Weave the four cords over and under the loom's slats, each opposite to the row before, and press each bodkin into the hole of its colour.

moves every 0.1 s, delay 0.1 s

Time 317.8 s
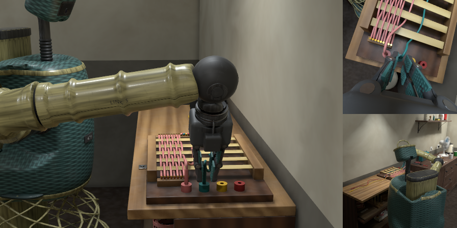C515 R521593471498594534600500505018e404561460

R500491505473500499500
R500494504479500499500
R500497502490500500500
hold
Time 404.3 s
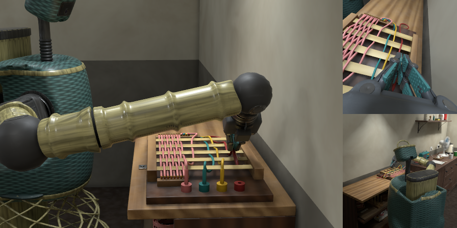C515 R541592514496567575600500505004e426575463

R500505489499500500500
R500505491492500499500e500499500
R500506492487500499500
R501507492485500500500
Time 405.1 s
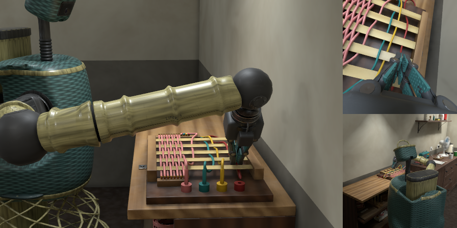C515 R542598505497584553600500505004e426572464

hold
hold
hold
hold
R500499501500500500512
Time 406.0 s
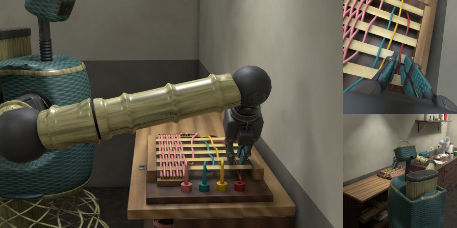C515 R542598505498586551600500505016e426571464

R500485497
R501483486501500500500
R502491469502500500500e503504500
R501503464505500501500
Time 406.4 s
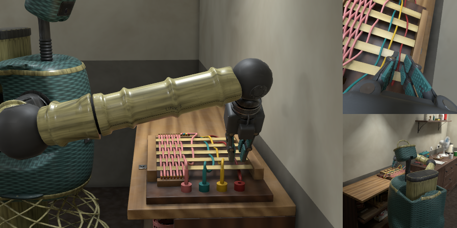C515 R542593502498586551600500505016e426569465

R501511474510500501500
R501512488512500500500
R500512497511500500500
R499511502510500500500
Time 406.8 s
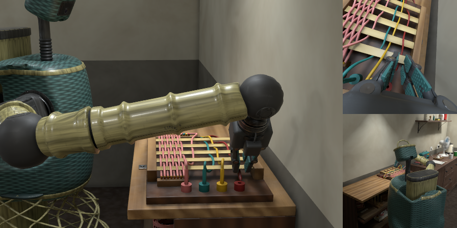C515 R543597490497578562600500505016e427574464

R500508505509500500500
R500504506507500501500
R500503506505500501500
R500502505
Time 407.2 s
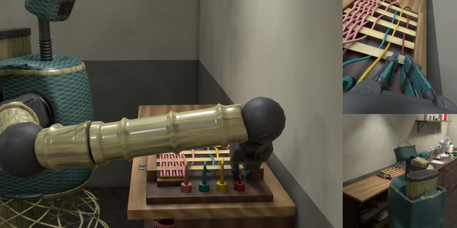C515 R543600492496569572600500505016e427579463

hold
hold
R500501502
hold
R500501502500500500492
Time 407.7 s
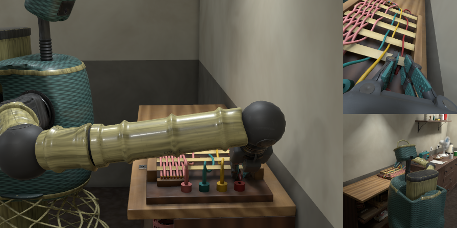C515 R543601492496567574600500505016e427580463

R500502503500500500492
R500502503499500500484
hold
hold
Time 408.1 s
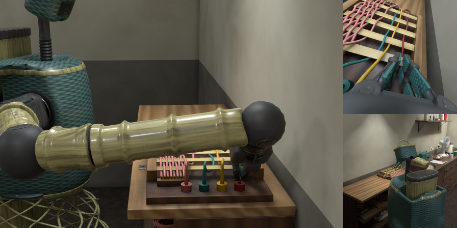C515 R543601493496567574600500505008e427580463

hold
R500500501496500499500
R500498498489500499500
R500497496484500499500
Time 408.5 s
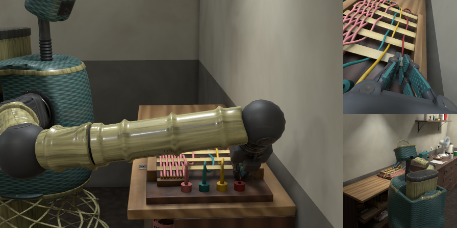C515 R543601493496569572600501505008e427579463

R500496492479500498500
R501495488475500498500e499481503
R501493485469500498500
R501491479467500498500
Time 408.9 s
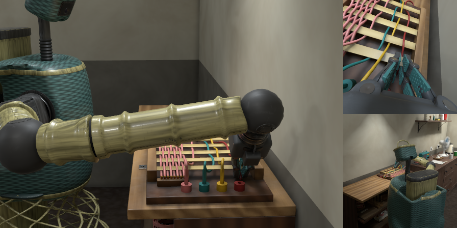C515 R543600493496576565600501505008e427577463

R500489473
R498490483489499498500
R497494484503500500500
R496497482508500500500
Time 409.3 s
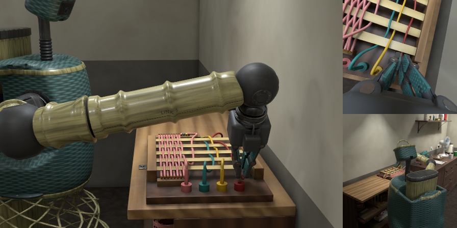C515 R542597483498590544600500505007e425569464

R496499485508500500500
R496500489507500500500
R498502493506500500500
R498503495504500500500
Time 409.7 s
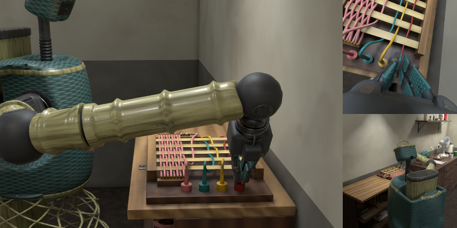C515 R540597477498584554600500505007e425571464

R499501498
hold
hold
R500500501500500500511
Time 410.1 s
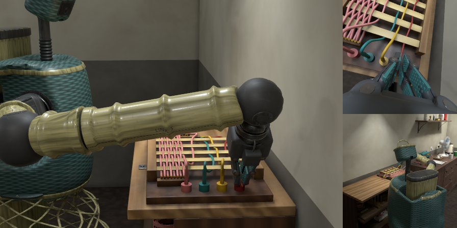C515 R540597476498583556600500505007e425573464

hold
hold
hold
R500495504496500500500
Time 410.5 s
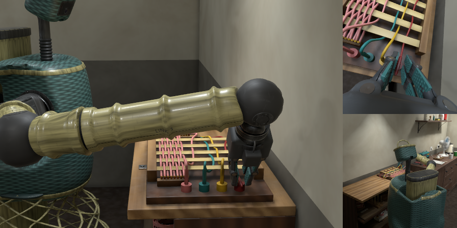C515 R540598476498583556600500505018e425573463

R500489509490500500500e499491502
R499487515485500500500e497488502
R499489520484500500500
R499493517488500499500
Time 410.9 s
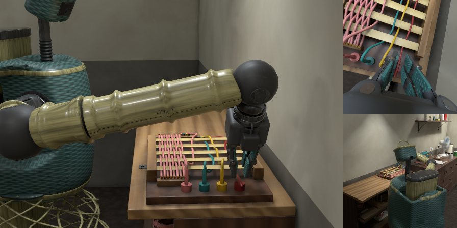C515 R540594481498591542600500505018e424569464

R500498508494500500500
R500500501
hold
hold
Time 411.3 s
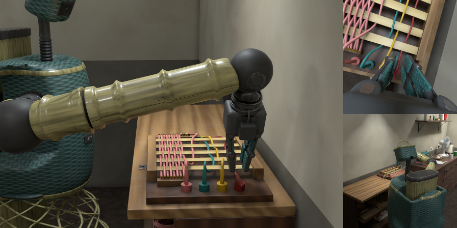C515 R540593483498594534600500504018e424566465

hold
hold
R500500501492500499500
R500501501483500499500
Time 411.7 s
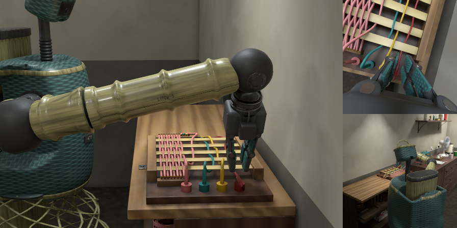C515 R540593483498594533600500504018e424566465

R500501501475500499500
R500504500470501499500e502484505
R500505498467501500500e503486506
R500505497466501500500e505485507
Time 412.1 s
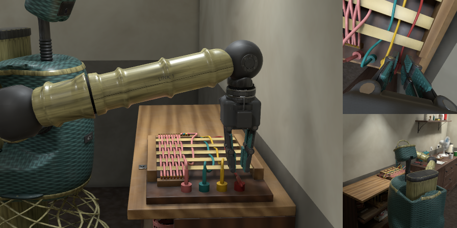C515 R540594483500600494600500504018e423560466

R501505497466501499500e506477510
R501505497467501499500e507470514
R500504496472501500500e507467517
R500504496477501500500e508472516
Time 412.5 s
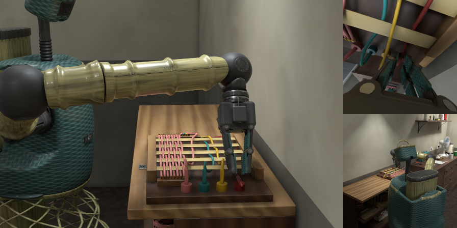C515 R540597481502585447600500503018e425550470

R500502496483501500500e507481512
R500502498489500500500e505487508
R500501499495500500500
hold
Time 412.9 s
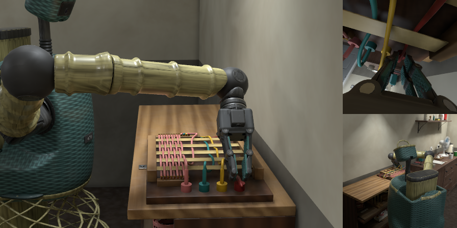C515 R540598480502571430600500502018e428541476

hold
hold
hold
R500499501499500500482
hold
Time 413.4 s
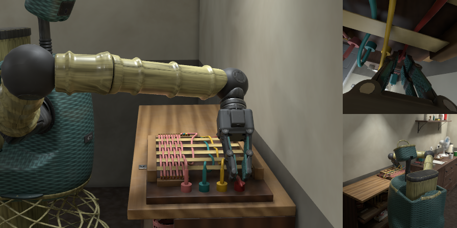C515 R540598480501571430600500502018e428541476

R500499501500500500500
hold
R499498500504500500500
R499494498510500500500
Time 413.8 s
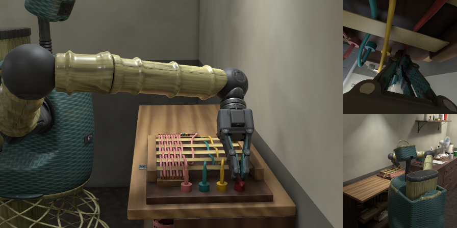C515 R540598480501571430600500502008e429541476

R499490497517500500500
R500488497524500500500e487510490
R500488496528499500500e487514489
R499490496531499500500e489516489
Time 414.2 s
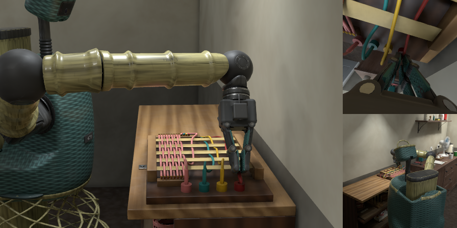C515 R540593478501589454600500502008e424543473

R500491497532499500500e494517490
R500493498532499500500e497520490
R500497499533499501500
R500500499534499501500
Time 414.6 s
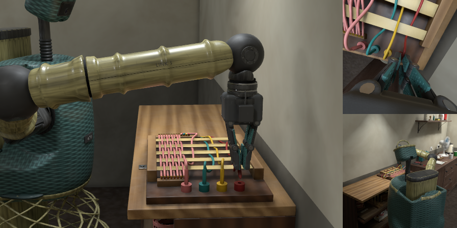C515 R540590477500600500600500503008e421550469

R501502500534499501500
R501504501534499501500
R500506502531500501500e507529494
R500507502525500501500e506526495
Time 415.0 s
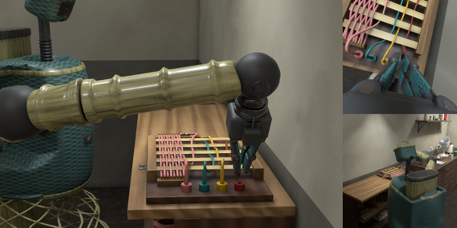C515 R540591477498587549600500505008e424560466

R500507502519499500500e506521496
R500505502513500500500
R499503502508500501500
hold
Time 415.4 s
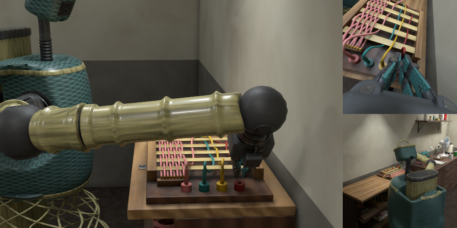C515 R540594477497571570600500505008e426569464

hold
hold
hold
hold
R501499496
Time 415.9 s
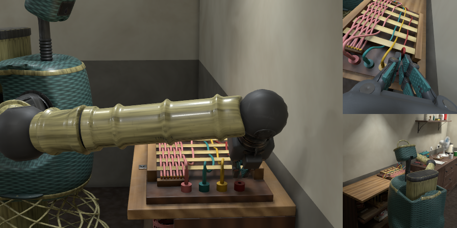C515 R540594478496570571600500505008e426570464

R501498492
R501499490
R501500489
R500501492
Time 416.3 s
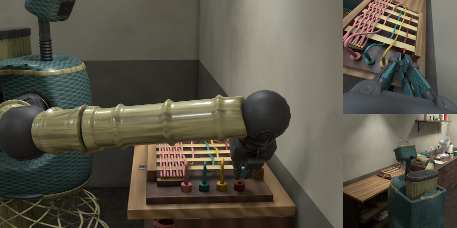C515 R540594474496570571600500505008e428570465

R500503496
R500506498
R500507500
R500505501
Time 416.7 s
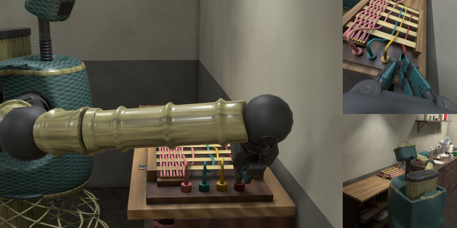C515 R541595472496570571600500505008e428570465

R500502501
hold
hold
R500504501
R500508501
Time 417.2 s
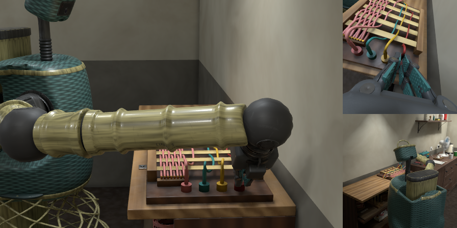C515 R540596472496570571600500505008e428571465

R500509501
R500507501
R501504501
R501501501
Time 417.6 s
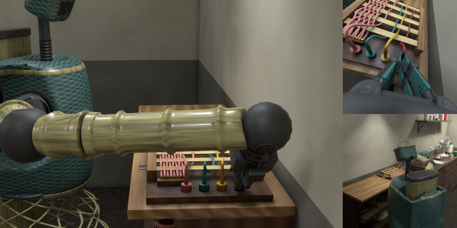C515 R540598472496570572600500505008e428572465

R501500501
hold
hold
R500500500499501499510
hold
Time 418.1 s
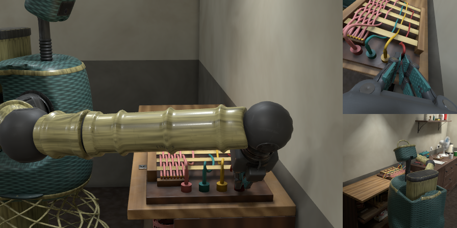C515 R540598472496570571600500505008e428571465

R500500500500500500500
hold
R500496502494500500500
R500491502484500499500
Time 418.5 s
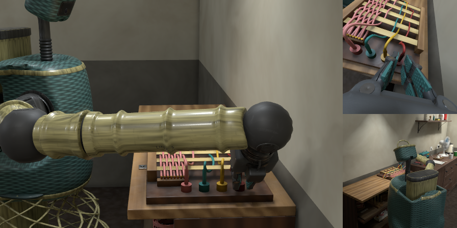C515 R541598472496570571600500505018e428571465

R500487503478500499500
R500487503476500499500e492479503
R500490502475500499500e491480503
R499491502473500499500e491478504
